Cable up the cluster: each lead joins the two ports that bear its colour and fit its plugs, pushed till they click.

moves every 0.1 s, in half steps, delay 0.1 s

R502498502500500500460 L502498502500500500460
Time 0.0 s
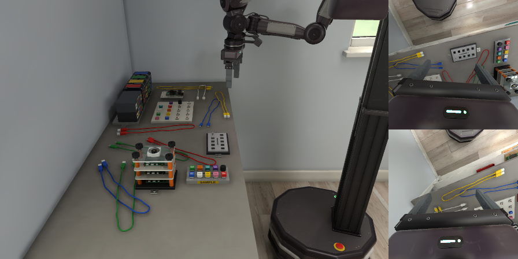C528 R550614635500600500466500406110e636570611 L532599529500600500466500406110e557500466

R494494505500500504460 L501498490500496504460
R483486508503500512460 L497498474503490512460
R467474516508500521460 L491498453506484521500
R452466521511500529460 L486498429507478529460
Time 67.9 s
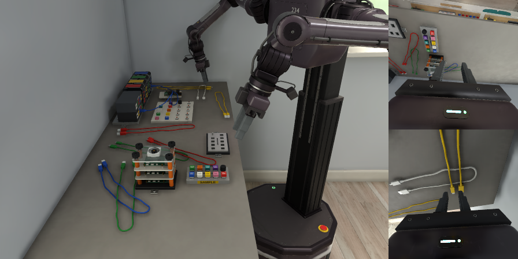C528 R511650677524597496517500599022e549532673 L524601430462593499500499400040e624539427

R506510495500496502500
R506508497500496502500
R506508497500496500500
R506508497500496500500
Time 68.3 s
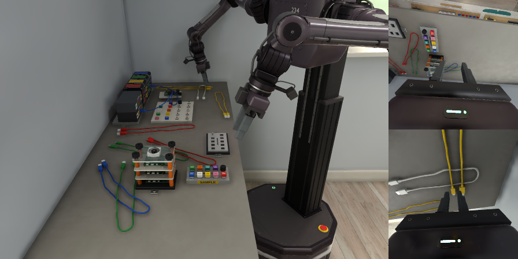C528 R511652676524597496514500599018e548532673 L524601430462593499500499400040e624539427

R506508497500496500500
R506508497
R506510497500498500500
R504510498500496500500
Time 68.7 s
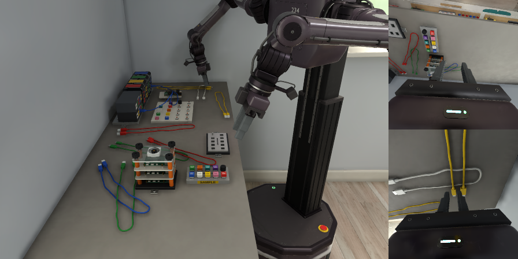C528 R512654676524597497512500599018e548533673 L524601430462593499500499400040e624539427

R504508498
R506508499
R506508499502498502500
R504508498
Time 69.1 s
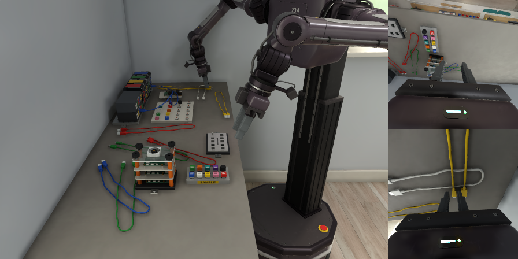C528 R513656675524597497510500599018e547534672 L524601430462593499500499400040e624539427

R506508497
R506510499
R504510500
R504506500
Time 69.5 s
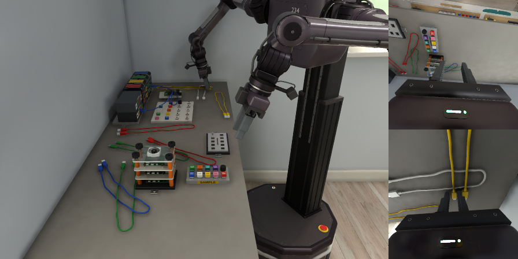C528 R513659675524597498510500600018e546534672 L524601430462593499500499400040e624539427

hold
hold
hold
R502502498
R502506498498500500481
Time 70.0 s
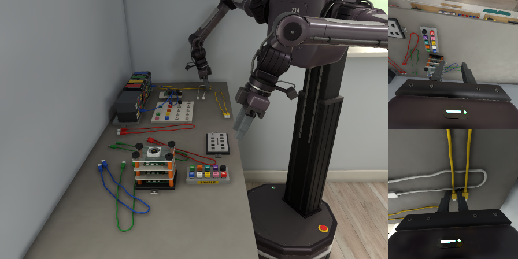C528 R513660675524597498510500600018e545535672 L524601430462593499500499400040e624539427

hold
R502504500
hold
hold
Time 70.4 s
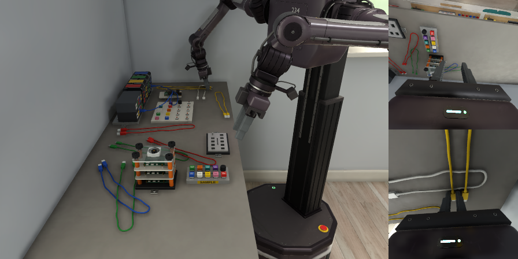C528 R513660675524597498510500600011e545535672 L524601430462593499500499400040e624539427

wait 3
R502484496
R497462494500506500500
R487444491502528500500
R476436480502550500500e527494509
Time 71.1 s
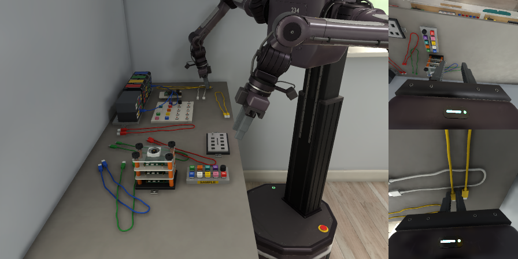C528 R513656675524597497512500599011e547533672 L524601430462593499500499400040e624539427

R467438475502564500500
R463444474502570500500
R461446472504574498500
R461448472504574498500
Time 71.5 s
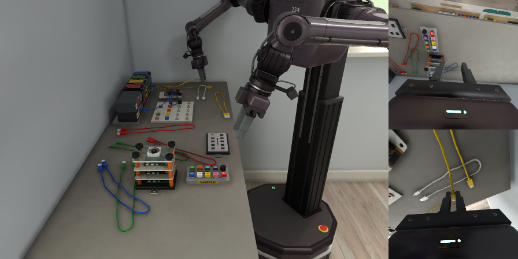C528 R506643670520597489554498584011e552532674 L524601430462593499500499400040e624538427

R461452472502572498500
R461454470502572498500
R458460468504574498500
R456468469504574500500
